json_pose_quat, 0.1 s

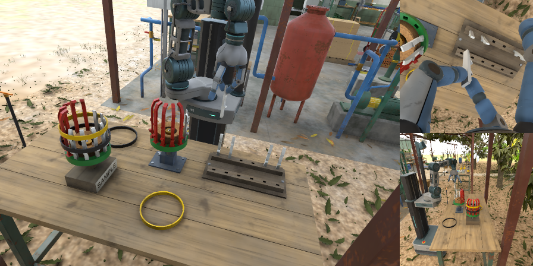R 378 173 357, 1 1 -100, 29 96 1, 2, tips 0 -12 156, 97 0 156, 0 10 157, -99 0 155. Base. Camera 1211 314 714, -80 -21 -56, -32 94 10
{"arm": {"position": [0.378, 0.173, 0.357], "rotation": [0.002, 0.145, 0.989, 0.004], "gripper": 0.002, "thumb": [0.000, -0.012, 0.156], "index": [0.097, 0.000, 0.156], "middle": [0.000, 0.010, 0.157], "ring": [-0.099, 0.000, 0.155]}, "base": [0.000, 0.000, 0.000]}

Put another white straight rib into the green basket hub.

{"arm": {"position": [0.391, 0.120, 0.386], "rotation": [-0.001, 0.023, 1.000, -0.001], "gripper": 0.000, "thumb": [0.000, 0.000, 0.149], "index": [0.097, 0.000, 0.155], "middle": [0.000, -0.009, 0.145], "ring": [-0.098, 0.000, 0.156]}}
